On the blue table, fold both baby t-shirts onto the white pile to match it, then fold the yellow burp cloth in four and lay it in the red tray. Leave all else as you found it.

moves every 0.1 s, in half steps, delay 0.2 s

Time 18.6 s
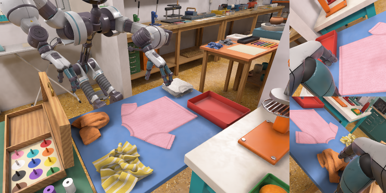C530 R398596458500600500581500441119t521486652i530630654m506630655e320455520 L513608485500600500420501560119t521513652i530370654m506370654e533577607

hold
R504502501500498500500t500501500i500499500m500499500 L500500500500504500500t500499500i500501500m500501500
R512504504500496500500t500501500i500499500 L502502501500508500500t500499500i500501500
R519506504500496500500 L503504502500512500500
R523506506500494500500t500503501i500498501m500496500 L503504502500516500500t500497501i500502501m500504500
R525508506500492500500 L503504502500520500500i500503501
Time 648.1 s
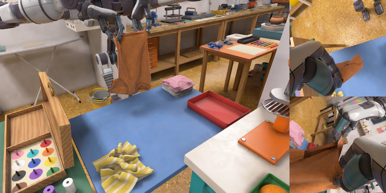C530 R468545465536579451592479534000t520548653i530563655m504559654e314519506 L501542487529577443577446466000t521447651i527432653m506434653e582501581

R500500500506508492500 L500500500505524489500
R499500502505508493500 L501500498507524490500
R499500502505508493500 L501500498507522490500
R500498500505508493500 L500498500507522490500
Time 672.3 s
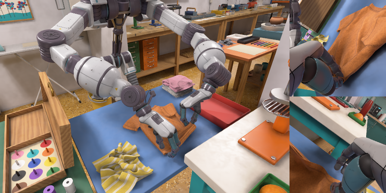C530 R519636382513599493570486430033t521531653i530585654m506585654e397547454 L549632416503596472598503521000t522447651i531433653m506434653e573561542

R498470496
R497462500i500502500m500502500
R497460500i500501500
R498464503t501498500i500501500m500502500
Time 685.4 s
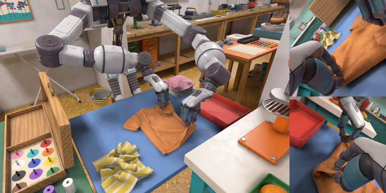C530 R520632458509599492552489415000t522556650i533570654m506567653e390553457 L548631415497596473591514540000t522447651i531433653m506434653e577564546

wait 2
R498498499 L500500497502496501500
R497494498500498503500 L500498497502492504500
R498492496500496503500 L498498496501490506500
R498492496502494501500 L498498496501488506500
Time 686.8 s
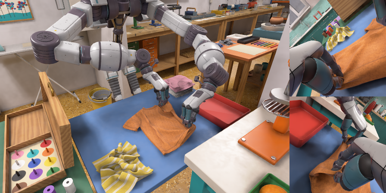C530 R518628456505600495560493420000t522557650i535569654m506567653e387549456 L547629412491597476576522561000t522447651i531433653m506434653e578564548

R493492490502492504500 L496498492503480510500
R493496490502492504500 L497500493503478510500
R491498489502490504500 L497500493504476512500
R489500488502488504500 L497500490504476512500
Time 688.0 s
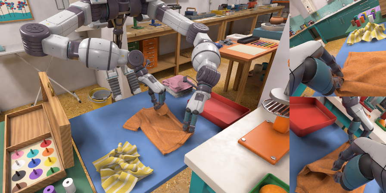C530 R511627448498600499577501437000t522557650i535569654m506567653e379540456 L544630407479596480532526591000t522447651i531433653m506434653e582562550

R487502484502488501500 L497502490504478508500
R488504486502488501500 L497504493506478509500e501474488
R490504486502490501500 L497500493505480506500
R491508489500490503500 L497504493505480506500
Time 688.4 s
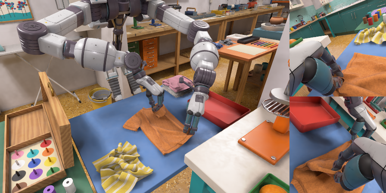C530 R508628445496600501583504444000t522557650i535569654m506567653e377538457 L543630405476595480515524596000t522447651i531433653m506434653e582558549

R490512490500490503500 L496506492505482506500
R491512489502490501500 L497506493505482506500
R493512490502492501500 L497504493507484505500
R493512490502492501500e501492498 L499504494505484503500
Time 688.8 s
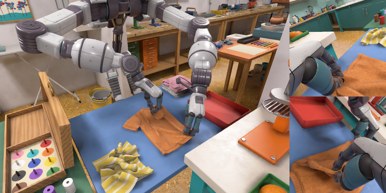C530 R506629442494600501587506450000t522557650i535569654m506567653e375537457 L542631403474594480500520598000t522447651i531433653m506434653e582554546

R493512493502492501500 L499504494504486505500
R493510493500494500500 L499504494504488505500e496494492
R495508494500494500500 L499504494503490502500
R496508495 L500502497503490502500
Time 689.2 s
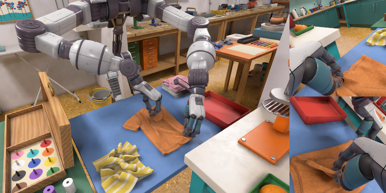C530 R504632440493600501589507455000t522557650i535569654m506567653e375535457 L542632402473594481490517598000t522447651i531433653m506434653e581553545

R498504496500498500500 L498502499
hold
hold
hold
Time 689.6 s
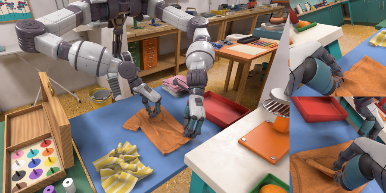C530 R503633439493600501591507458000t522557650i535569654m506567653e375536457 L542633402472594481483514597000t522447651i531433653m506434653e580552544

hold
R499504502t503521490i495481491m501492496 L501498496498498499500t503476489i498517493m501508496
R499506504502498501500t502507497i495489496m500497499 L500498490500498497500t501490496i499508497m500502498
R499506504t500492502i496499499m500502501 L498498489498498496500t500505502i499499501m500495501
R498504503t500488503i497501500m500504501 L500496490498496496500t500508502i500497501m500494501
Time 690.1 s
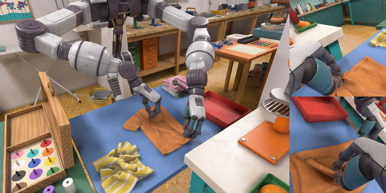C530 R503634440493600501591507458000t521557650i534569654m506567653e375536457 L542632401472594480482515597000t522447651i530432653m506434653e580552544

R495504504502500501500t501484504i497504500m500507501 L503498492498496496500t500512502i500493501m500492501
R495500504503500502500i498503501m500504501 L502498494500496497500t500508502i500496501m500497501
R495500504503500502500t500493501i499505500m500505500 L502500494500496497500t500506501i500495501m500496501
R493500503503500502500t500499500i500501500m500501500 L502500494500494497500t500501500i500498500m500499500
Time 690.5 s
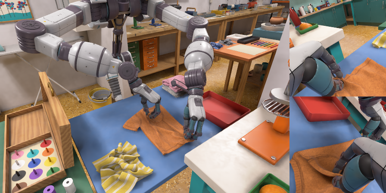C530 R502635440492600502591508459007t521544653i530572654m506572654e375536457 L542632399475595479481517597008t521456653i530428654m506427654e578552542

R490500503505500503500t500498500i501504500m500504500 L502500494500494497500t500504500i500496500m500495500
R490498503t500500499i501501500m500501500 L500498493498496496500t500499500i500500499m500500499
R490498503t500497500i500504500m500504500 L500498493498496496500t500503500i500497500m500497500
R489500505502500501500t500500499i500501500m500501500 L500498493500496497500t500501500i500499500m500499500
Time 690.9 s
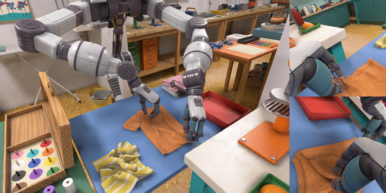C530 R501634441490599505591511459014t521540654i530574655m506575654e374535457 L542632398477595478477517596014t521460653i530424655m506425655e577553542

R488500506t500496500i500504500m500503500 L503498492500496497500t500505499i500495500m500495500
R488498506t500499500i500501500m500501500 L504498491500496497500t500501500i500499500m500499500
R487498505t500495500i500505500m500504500 L504500491501496496500t500503500i500497500m500497500
R488498504t500493500i500506500m500506500 L503498492t500505500i500495500m500495500
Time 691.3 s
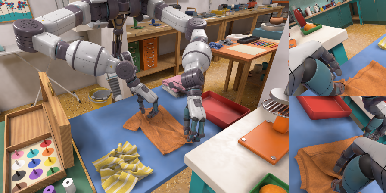C530 R498634442490599506591512459020t521538653i530578655m506579654e373535458 L543632396481595476475518595022t521463653i530421654m506421654e576554541

R492498504t500494500i500506500m500506500 L501498496500498497500m500495500
hold
R500500500
hold
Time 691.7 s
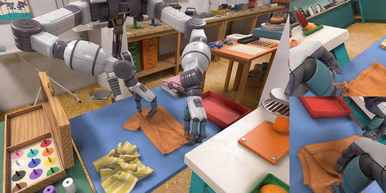C530 R496634443490599506591512459032t521531653i530584655m506585654e370535459 L543631395483596476474519595031t521468653i530416654m506416654e575554540

hold
hold
R498492503e497490500 L504500491
R495482504t500499500i500501500m500501500e492486501 L510500483
R492474501e488486504 L512498476
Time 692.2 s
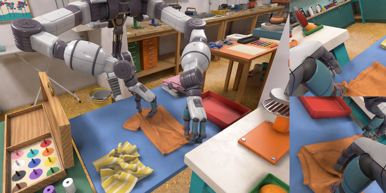C530 R496634443490599506591512459034t521531653i530585655m506585654e370535459 L543631395483596476473519595032t521468653i530416655m506416654e575554540

R488474499501500498500e481488506 L512500476
R487468491499496494500t500499500e473488510 L515492476
R484470488496488492500t500498500i500501500m500501500e469486512 L512492479t500501500m500499500
R478472482495482489500 L512490484
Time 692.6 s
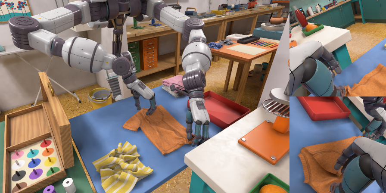C530 R495629443490599506591511459035t521530653i530586655m506586655e367532459 L546631390483596476474519595032t521468653i530416655m506416654e571553536

R476472475495480489500 L513486485i500499500
R478474469495480489500 L512480486500504500500m500492501
R480478469499480492500 L511476491498508499500m499488502
R481482467502480494500 L513472499500512497500m499483503e513476502
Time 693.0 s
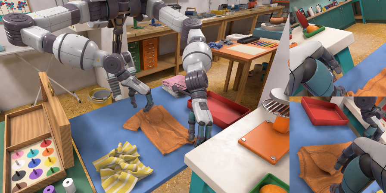C530 R490623440496600502595504470037t521529653i530587655m506587655e360529463 L547630387483596476473519595029t521469653i530416655m506424653e568553534

R485482465502480497500i500501500m500501500 L513472509501514496500m499481503
R488484465501482498500 L512470518501514496500m499480502
R490486466501482498500 L510472527501516496500m499483501
R491488467501482498500 L506476536502516497500
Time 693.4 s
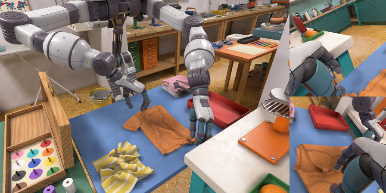C530 R486618433501600501599499484038t521529653i530587655m506587655e356527465 L548626388484596476481521596031t521469653i530415655m506420654e571549535

R494488467501484498500t501499500e512500494 L499480543502514497500t501501500i500499500m500505500
R495490469501486498500e512498494 L499476543500512497500m500509500
R496490470501488498500 L499478543500512497500m500509500
R497496476501488498500 L498484540501510498500t500501500
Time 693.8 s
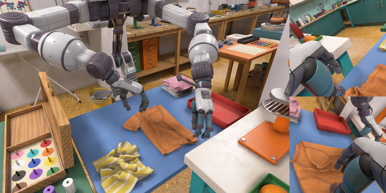C530 R485615425502600502600498497039t521529653i530588655m506588655e357528464 L549620395485596477492522597039t521469653i530415655m505405655e580545541

R498496482501490498500 L497486532501508498500
R498498489 L499492519
L497496508
R500500500
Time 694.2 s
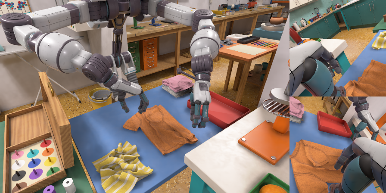C530 R484614421504600503600496506039t522528653i530588655m506588655e359529463 L549617403486596478499522597036t522470653i530414655m505414655e587542548

hold
R501500498 L499500502
R504500491499496502500 L494498508501504498500e504490501
R507500480497492500500 L486496517502506497500e508484503
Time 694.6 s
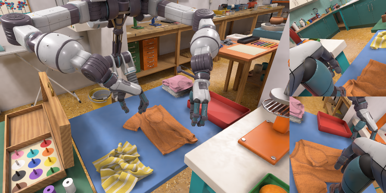C530 R484613420504600503600496506039t522528653i530588655m506588655e359529463 L549616404486597478500522598036t522470653i530414655m505414655e588542548

R510500473498490499500 L479492522503508495500
R509500467498490499500 L476494527503510495500
R513500465498488499500 L469494530506512495500
R514500463496486499500 L465494532507514493500t500501500i500499500m500499500
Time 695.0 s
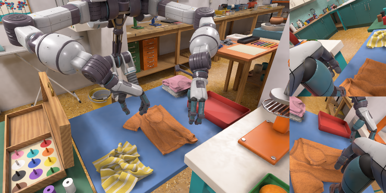C530 R485613416503600502599496511039t522528653i530588655m506588655e362530462 L546615407487597480504521598036t522470653i530414655m505414655e589540549

R516498460496484499500 L463492532507514493500
R516500460496482499500e544506482 L461494534507516493500e503476500
R519500462496482499500e546504483 L457496533507516493500e501474496
R520500465496484499500e549506483 L456496530507516493500
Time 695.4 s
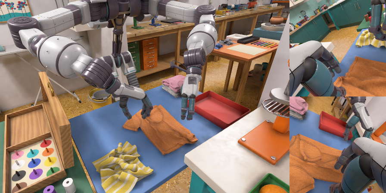C530 R488613408504600500598496521039t522528653i530588655m506588655e369532459 L539614414491598485514516598037t521471653i530413655m505413655e591537551

R522504469497486500500 L451502531506514495500
R522504469497490500500 L446500528505512496500
R525508471497492500500 L440502526507512497500
R527510472496490502500 L437502524507512497500
